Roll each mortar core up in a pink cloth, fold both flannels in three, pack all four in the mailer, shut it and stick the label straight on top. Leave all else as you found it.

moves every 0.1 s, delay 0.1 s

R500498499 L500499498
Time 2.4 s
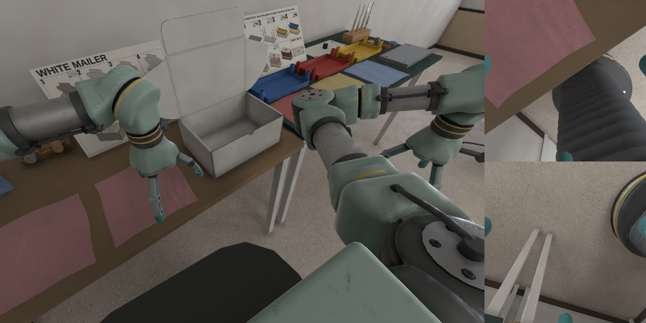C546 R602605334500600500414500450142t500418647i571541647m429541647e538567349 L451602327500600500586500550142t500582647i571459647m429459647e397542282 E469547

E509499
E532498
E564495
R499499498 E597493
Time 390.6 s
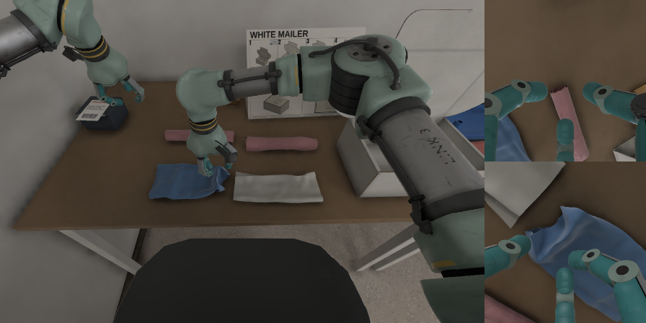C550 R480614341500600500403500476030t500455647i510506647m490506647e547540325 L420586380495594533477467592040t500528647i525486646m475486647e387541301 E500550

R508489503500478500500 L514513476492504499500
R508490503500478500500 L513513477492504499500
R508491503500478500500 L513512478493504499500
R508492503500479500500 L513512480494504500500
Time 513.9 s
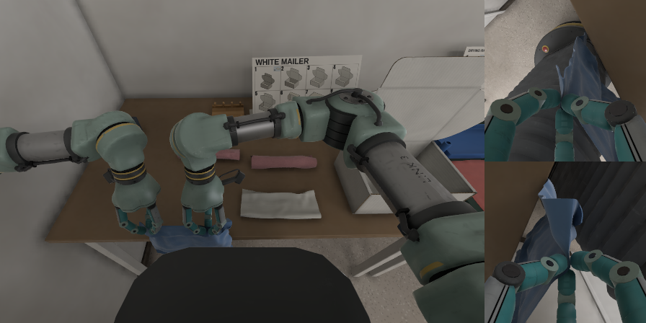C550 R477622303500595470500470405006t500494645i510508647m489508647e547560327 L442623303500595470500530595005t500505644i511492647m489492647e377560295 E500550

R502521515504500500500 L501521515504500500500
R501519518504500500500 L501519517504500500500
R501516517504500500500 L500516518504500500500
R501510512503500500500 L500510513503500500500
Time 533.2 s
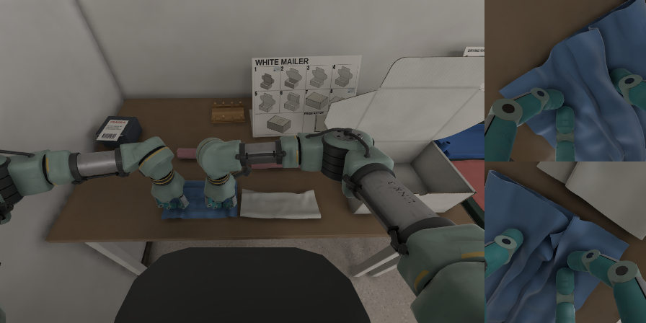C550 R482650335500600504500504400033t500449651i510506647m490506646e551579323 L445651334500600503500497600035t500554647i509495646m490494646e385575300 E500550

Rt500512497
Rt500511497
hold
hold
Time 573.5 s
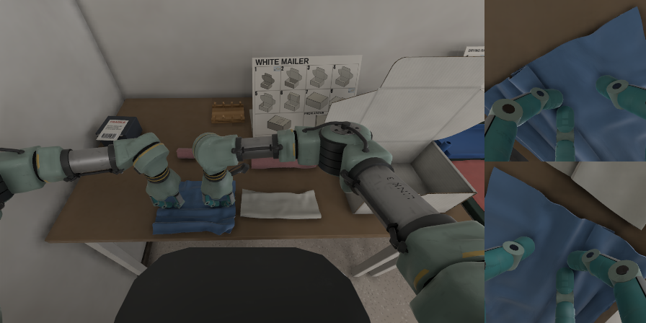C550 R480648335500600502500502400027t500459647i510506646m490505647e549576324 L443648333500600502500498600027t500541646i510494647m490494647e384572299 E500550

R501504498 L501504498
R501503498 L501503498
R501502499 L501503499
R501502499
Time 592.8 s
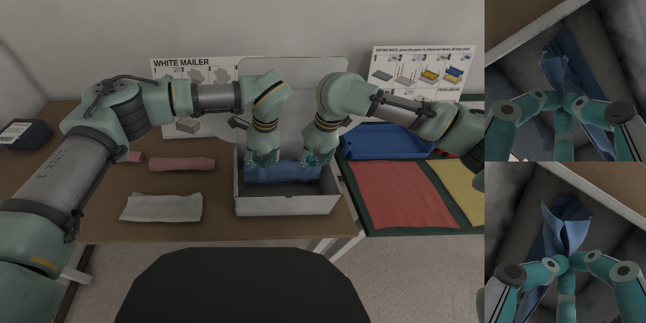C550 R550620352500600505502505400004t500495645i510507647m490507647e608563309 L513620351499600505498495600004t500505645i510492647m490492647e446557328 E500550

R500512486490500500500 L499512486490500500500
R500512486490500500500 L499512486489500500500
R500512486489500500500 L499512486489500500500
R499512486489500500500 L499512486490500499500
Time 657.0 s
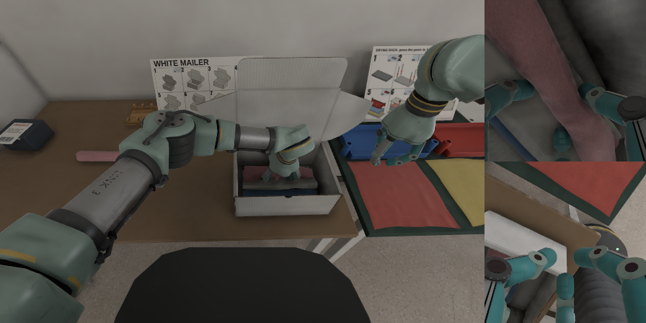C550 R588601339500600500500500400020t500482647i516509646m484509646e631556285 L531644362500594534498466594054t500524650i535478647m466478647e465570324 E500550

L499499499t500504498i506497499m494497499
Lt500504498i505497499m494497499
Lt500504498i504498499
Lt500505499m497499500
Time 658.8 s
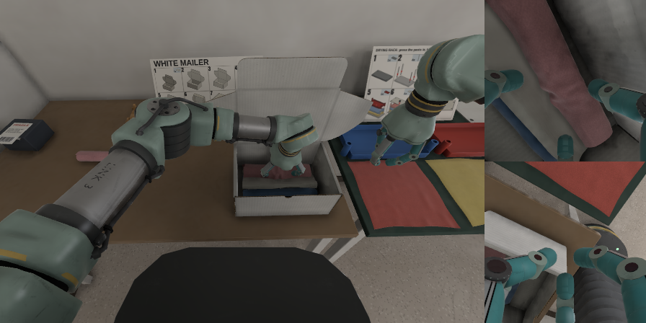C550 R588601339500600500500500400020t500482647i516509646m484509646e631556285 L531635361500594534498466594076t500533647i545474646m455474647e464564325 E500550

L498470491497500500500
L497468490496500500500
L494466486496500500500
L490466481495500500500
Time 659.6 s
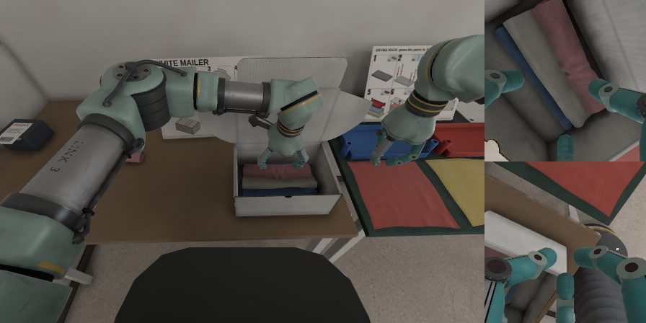C550 R588601339500600500500500400020t500482647i516509646m484509646e631556285 L525614352500597525498475597076t500533647i545474646m455474647e456549327 E500550

L439492492
L437494495498501501500
L437496496498501500500
L437497498
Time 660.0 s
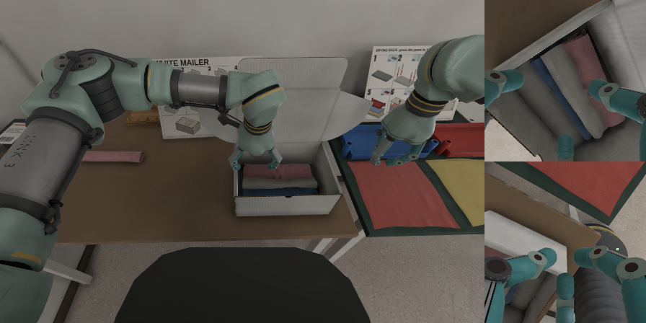C550 R588601339500600500500500400020t500482647i516509646m484509646e631556285 L506611349500597523499477597076t500533647i545474646m455474647e436545327 E500550

L436498500499501500500
L436499503
L437500506
L437502508
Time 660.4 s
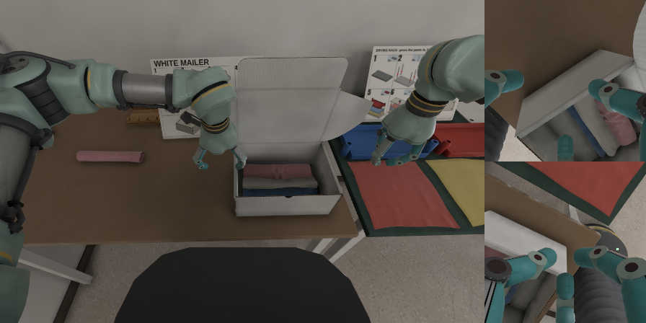C550 R589601339500600500500500400020t500482647i516509646m484509646e631556284 L484611349500598521500479598076t500533647i545474646m455474647e415545322 E500550

L437503509
L438505510
L438506511
L439508513
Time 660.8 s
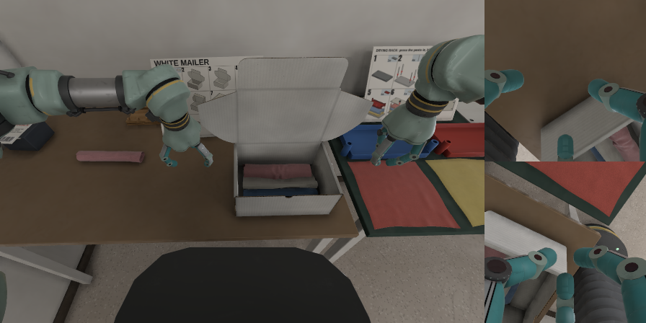C550 R589601339500600500500500400020t500482647i516509646m484509646e632556284 L462612352500598521500479598076t500533647i545474646m455474647e397545314 E500550

L439509513
L439510514
L440510514
L441510514
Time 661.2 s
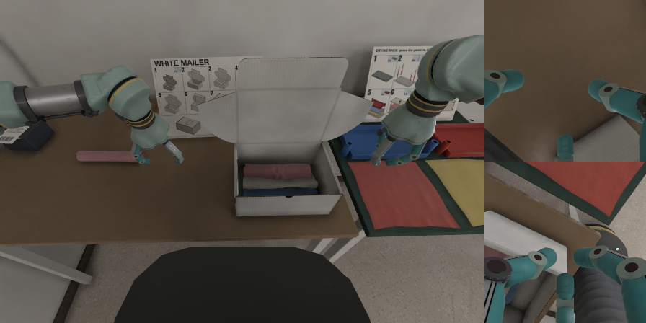C550 R589600337500600500500500400020t500482647i516509646m484509646e632555283 L441615356500598521500479598076t500533647i545474646m455474647e384547302 E500550

L446510514
L450509513
L454510513
L454510513
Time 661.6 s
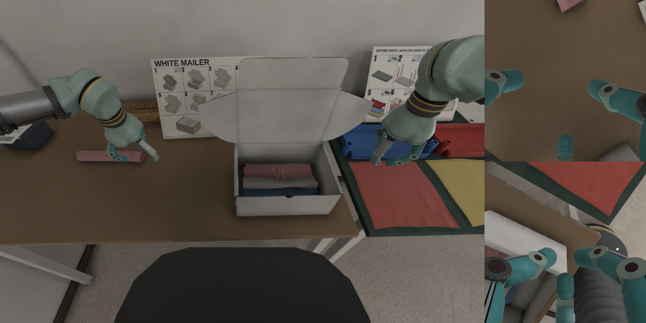C550 R589600337500600500500500400020t500482647i516509646m484509646e632555283 L421619361500598521500479598076t500533647i545474646m455474647e377549295 E500550

L455511514
L455512514
L457514515
L457514515
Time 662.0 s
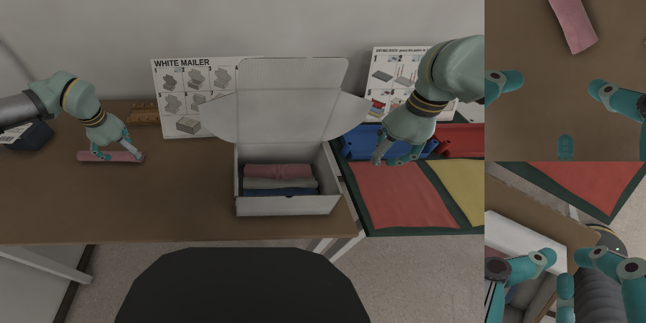C550 R589600337500600500500500400020t500482647i516509646m484509646e632555283 L405623367500598521500479598076t500533647i545474646m455474647e375552292 E500550

L458515516
L458516517
L460517517
L461517517
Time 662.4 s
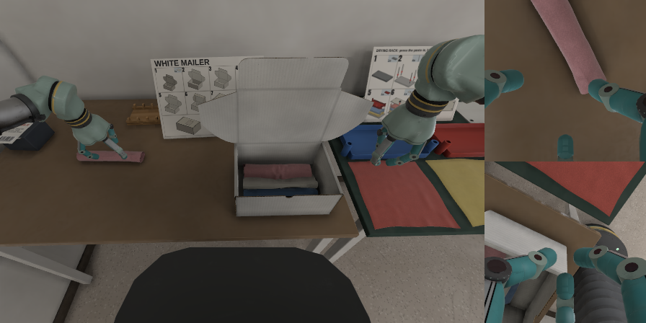C550 R589600337500600500500500400020t500482647i516509646m484509646e632555283 L390629373500598521500479598076t500533647i545474646m455474647e376556292 E500550

L468515515
L476511512
L487507506
L494502502
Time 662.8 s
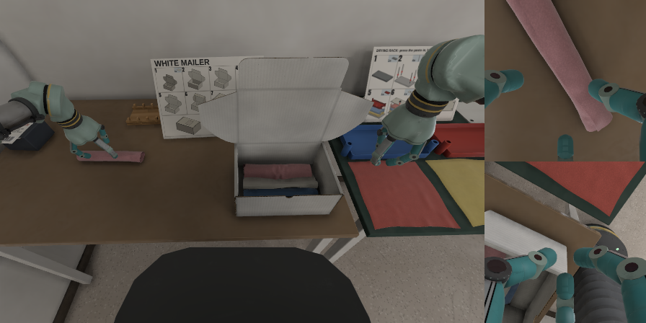C550 R589600337500600500500500400020t500482647i516509646m484509646e632555283 L378635378500598521500479598076t500533647i545474646m455474647e380560297 E500550

hold
hold
hold
hold
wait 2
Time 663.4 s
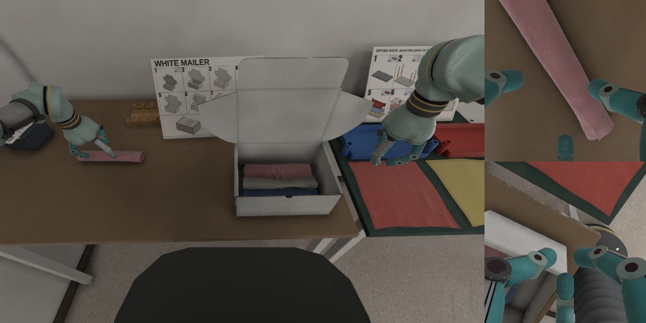C550 R589600337500600500500500400020t500482647i516509646m484509646e632555283 L376636379500598521500479598076t500533647i545474646m455474647e381561298 E500550

L502498498
hold
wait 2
L501500500499500500500t500513500i495503500m505503500
L500502502t500518500i499500500m501500500
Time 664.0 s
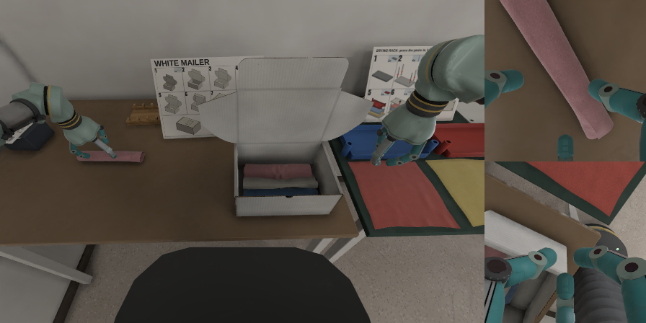C550 R589600337500600500500500400020t500482647i516509646m484509646e632555283 L377636379500598521500479598076t500533647i545474646m455474647e381561298 E500550

L500505504498500500500
L499507504
L500508505498500500500
L499508504498500500500
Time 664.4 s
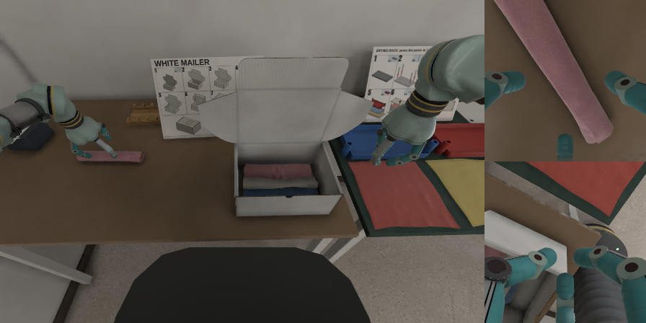C550 R589600337500600500500500400020t500482647i516509646m484509646e632555283 L377638381500598519500481598085t500551647i544475646m456475647e385562301 E500550

L500509503497500500500
L500510501
L501510500498500501500
L500510499498500501500
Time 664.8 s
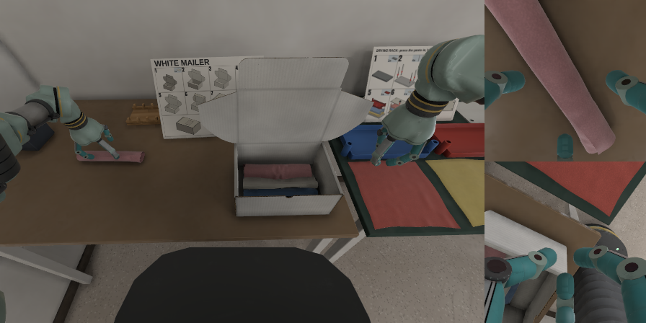C550 R589600337500600500500500400020t500482647i516509646m484509646e632555283 L376642382500599516500484599086t500551647i544475646m456475647e391565306 E500550

L500510498497500500500
L501510498
L502508498498500500500
L502505497e537512517
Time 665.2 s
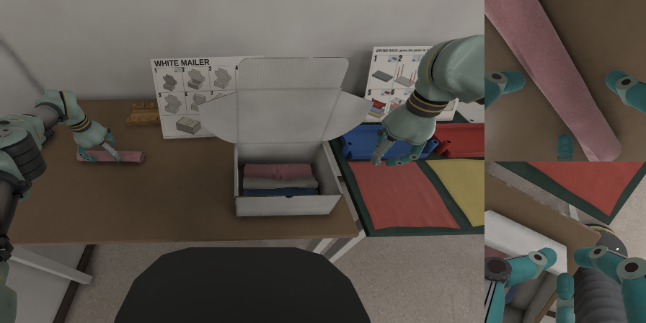C550 R589600337500600500500500400020t500482647i516509646m484509646e632555283 L376646383500599513500487599086t500551647i544474646m456475647e398569310 E500550

L502502496e529509513
hold
hold
hold
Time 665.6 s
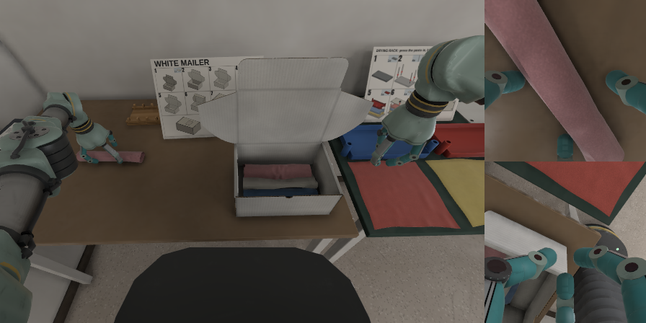C550 R589600337500600500500500400020t500482647i516509646m484509646e632555282 L376648383500599512500488599086t500551647i544474646m456475647e408572314 E500550

hold
hold
hold
Lt500489500i493504500m508505500
Lt500496503
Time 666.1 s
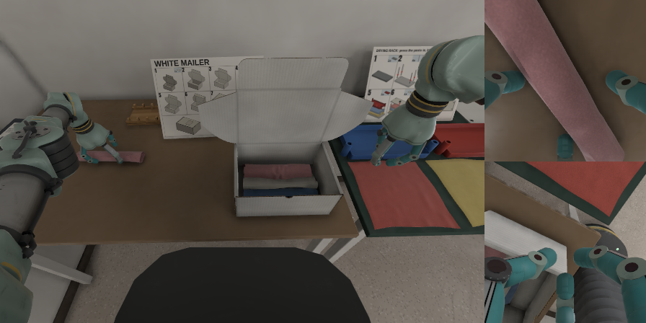C550 R589600337500600500500500400020t500482647i516509646m484509646e632555282 L376648383500599512500488599085t500551647i544475646m456475647e408572315 E500550

Lt500496502i493504500m507504500
Lt500496502i494504500m506504500
Lt500496502i495503500
Lt500495502m503502500
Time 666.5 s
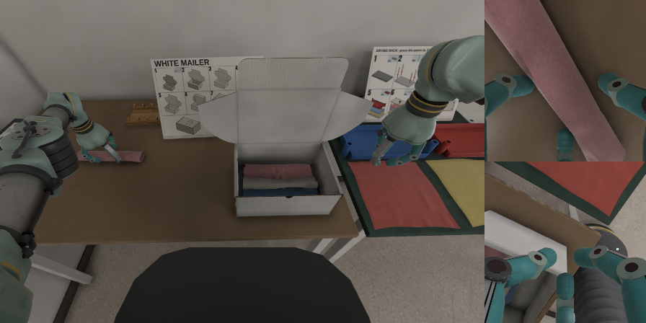C550 R589600337500600500500500400020t500482647i516509646m484509646e632555282 L376648383500599512500488599067t500543650i535480647m465480647e408572315 E500550

Lt500494501
Lt500491500
Lt500491500
Lt500491500
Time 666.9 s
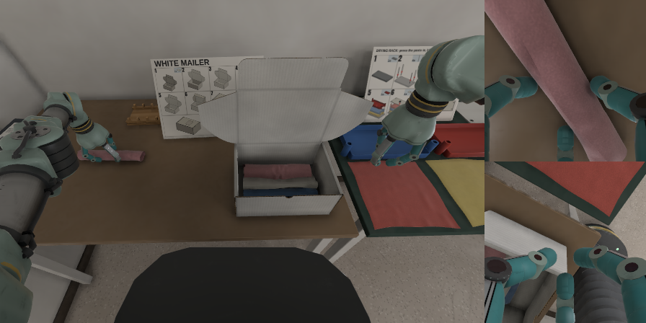C550 R589600337500600500500500400020t500482647i516509646m484509646e632555282 L376648383500599512500488599058t500535651i533481647m467481647e408572315 E500550

Lt500491499
Lt500490499
Lt500490498
Lt500490498
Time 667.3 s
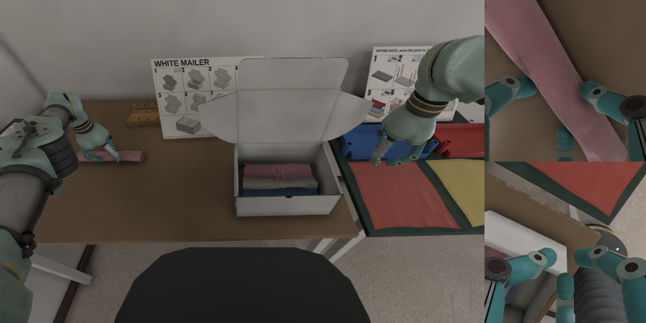C550 R589600337500600500500500400020t500482647i516509646m484509646e632555282 L376648383500599512500488599052t500525651i533480647m467480647e408572315 E500550

Lt500490498
Lt500490497
Lt500489497
Lt500488496
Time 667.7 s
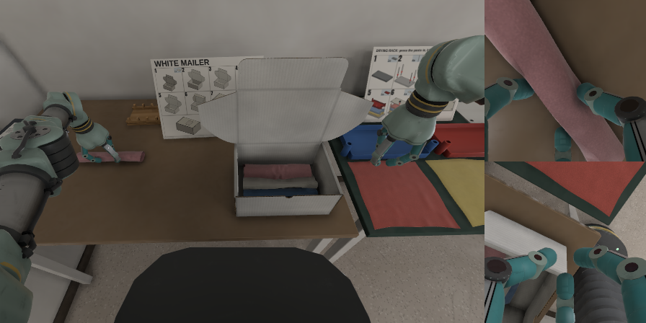C550 R589600337500600500500500400020t500482647i516509646m484509646e632555282 L376648383500599512500488599051t500521651i533477647m467478647e408572315 E500550

Lt500488496
Lt500487495
Lt500487495
Lt500487495
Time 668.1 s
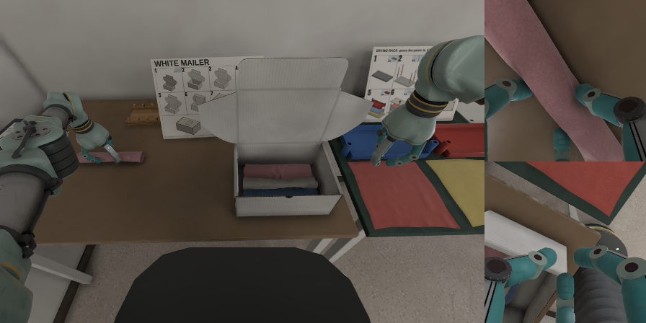C550 R589600337500600500500500400020t500482647i516509646m484509646e632555282 L376648383500599512500488599052t500520650i533476647m467476647e408572315 E500550

hold
hold
hold
hold
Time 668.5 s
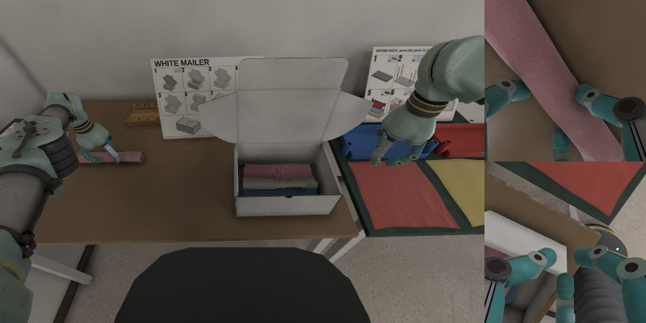C550 R589600337500600500500500400020t500482647i516509646m484509646e632555282 L376648383500599512500488599052t500519650i533475647m467476647e408572315 E500550

Lt500488496
hold
hold
Lt500487495
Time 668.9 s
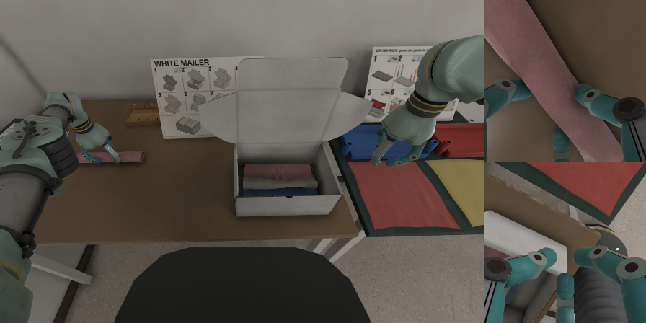C550 R589600337500600500500500400020t500482647i516509646m484509646e632555282 L376648383500599512500488599052t500519650i533475647m467476647e408572315 E500550

hold
Lt500486495
hold
Lt500485494
Lt500485493
hold
Lt500485493
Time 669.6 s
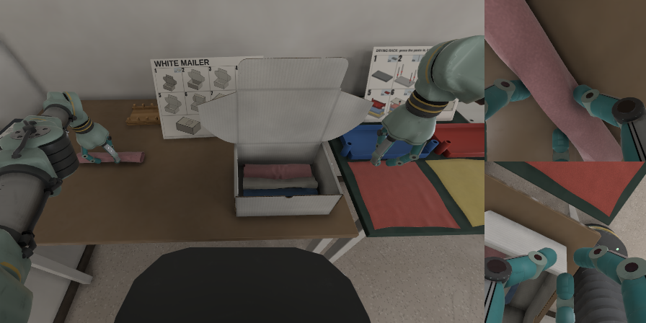C550 R589600337500600500500500400020t500482647i516509646m484509646e632555282 L376648383500599512500488599052t500518650i533474647m467474647e408572315 E500550

Lt500485493
hold
hold
Lt500487494
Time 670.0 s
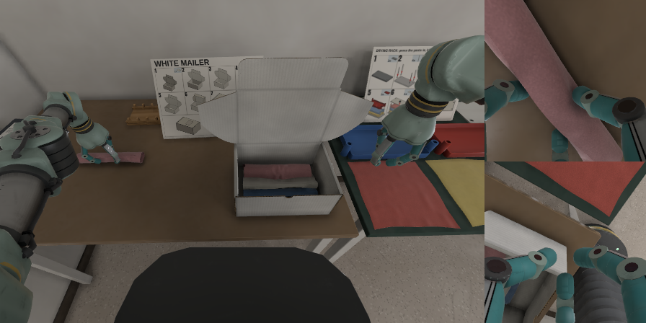C550 R589600337500600500500500400020t500482647i516509646m484509646e632555282 L376648383500599512500488599052t500517649i533473647m467474647e408572315 E500550

hold
Lt500488495
Lt500489496
Lt500490497
Lt500491498
Lt500490497
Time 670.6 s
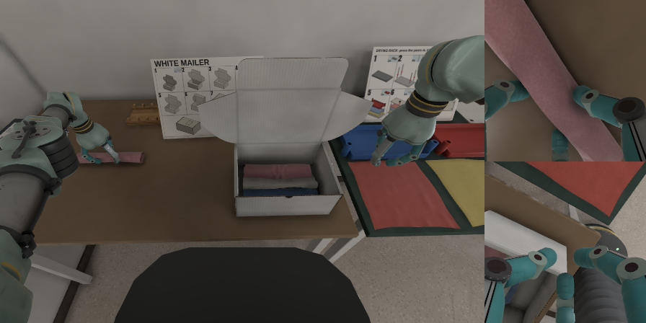C550 R589600337500600500500500400020t500482647i516509646m484509646e632555282 L376648383500599512500488599052t500518649i533474647m467474647e408572315 E500550

hold
hold
hold
hold
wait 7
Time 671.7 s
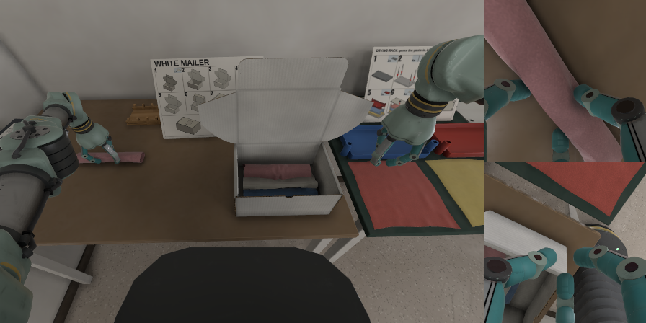C550 R589600337500600500500500400020t500482647i516509646m484509646e632555283 L376648383500599512500488599052t500518650i533475647m467474647e408572315 E500550

hold
Lt500487496
Lt500487495
Li499507500
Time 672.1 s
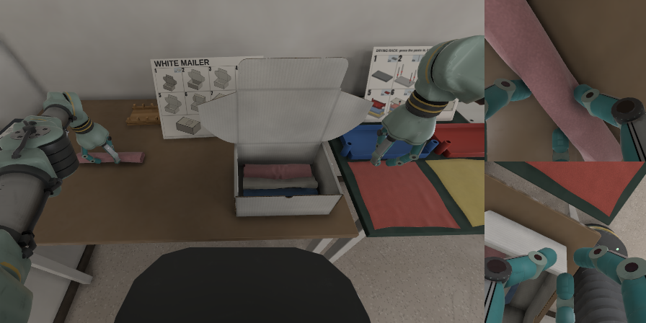C550 R589600337500600500500500400020t500482647i516509646m484509646e632555282 L376648383500599512500488599052t500518650i533475647m467474647e408572315 E500550

Lt500486494
Lt500486494
hold
hold
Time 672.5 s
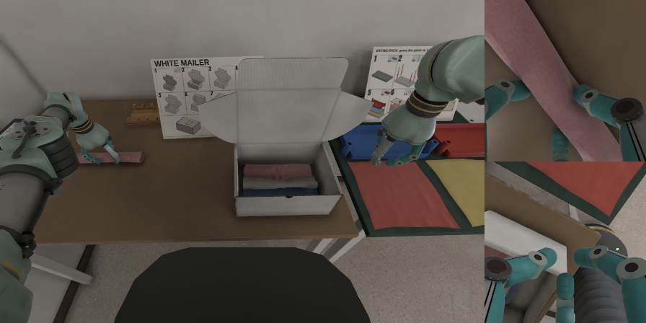C550 R589600337500600500500500400020t500482647i516509646m484509646e632555282 L376648383500599512500488599052t500518650i533474647m467474647e408572315 E500550

hold
hold
hold
Li498509499
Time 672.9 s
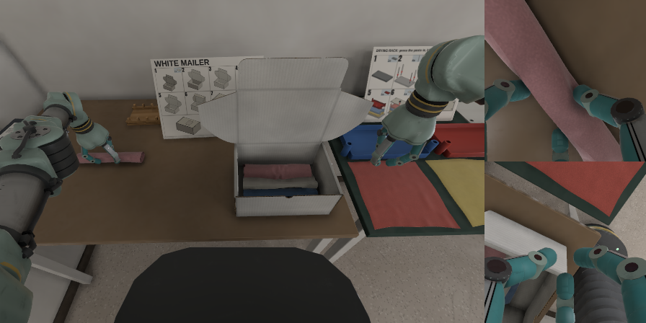C550 R589600337500600500500500400020t500482647i516509646m484509646e632555282 L376648383500599512500488599052t500518650i533474647m467474647e408572315 E500550

hold
hold
Lt500486494
hold
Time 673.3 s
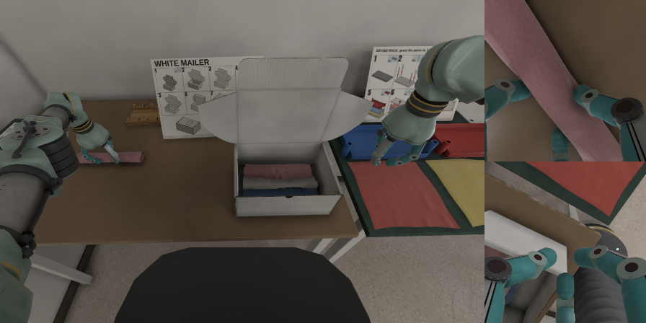C550 R589600337500600500500500400020t500482647i516509646m484509646e632555282 L376648383500599512500488599052t500518650i533474647m467474647e408572315 E500550

hold
hold
hold
hold
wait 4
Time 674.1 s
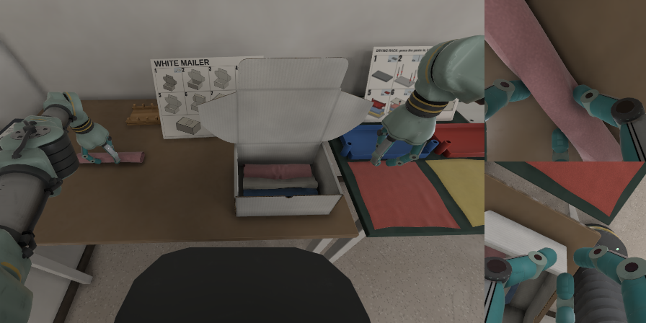C550 R589600337500600500500500400020t500482647i516509646m484509646e632555282 L376648383500599512500488599052t500518650i533474647m467474647e408572315 E500550

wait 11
Li499509499
hold
Li499508500
hold
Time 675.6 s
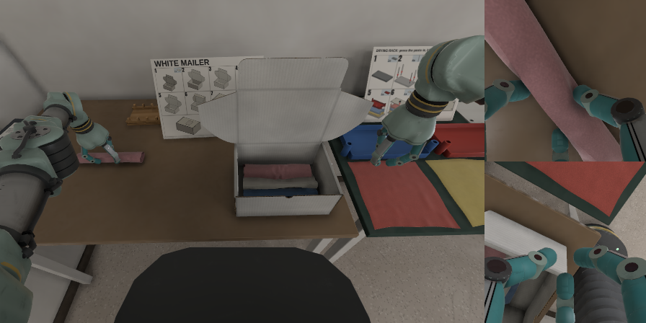C550 R589600337500600500500500400020t500482647i516509646m484509646e632555282 L376648383500599512500488599052t500518650i533474647m467474647e408572315 E500550

hold
hold
hold
hold
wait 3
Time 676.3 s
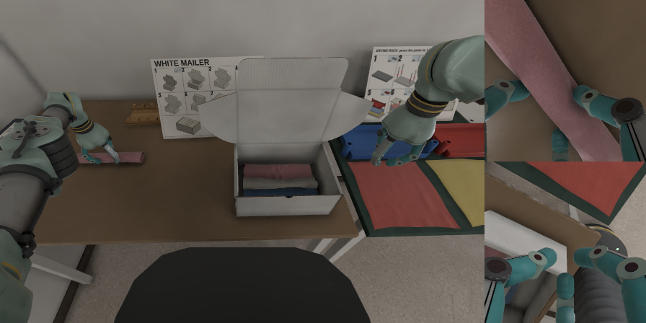C550 R589600337500600500500500400020t500482647i516509646m484509646e632555282 L376648383500599512500488599052t500517650i533473647m467474647e408572315 E500550

hold
Li498509499
hold
hold
Li499509499
hold
Li499508500
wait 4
Lt500486494
hold
hold
Li498509499
hold
Lt500487494i497510499
hold
Lt500487495i498509500
Lt500488496
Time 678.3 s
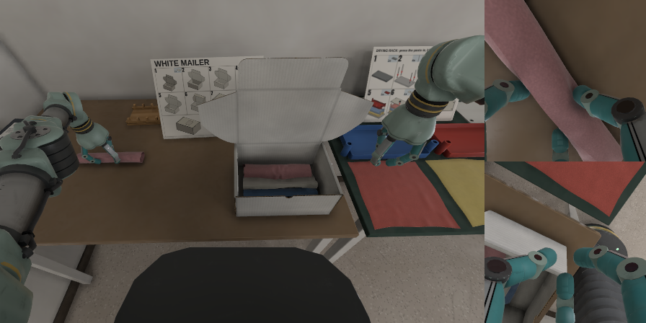C550 R589600337500600500500500400020t500482647i516509646m484509646e632555282 L376648383500599512500488599052t500517650i533473647m467474647e408572315 E500550

Li499508500
hold
L501498496e495499498
L501496496t500487494e481495490
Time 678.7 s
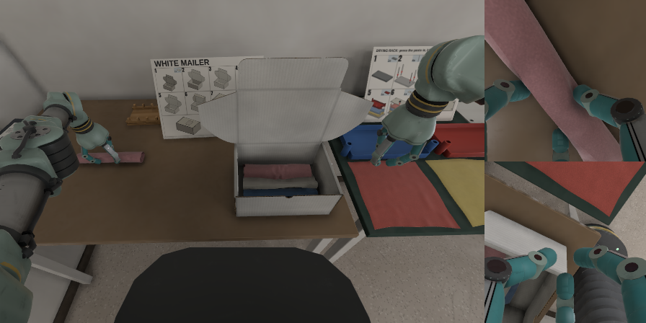C550 R589600337500600500500500400020t500482647i516509646m484509646e632555282 L376648383500599512500488599052t500518650i533473647m467474647e408572315 E500550

L502493495501500500500e468490485
L502490493
L502489492t500490496
L502489492501500500500t500493498
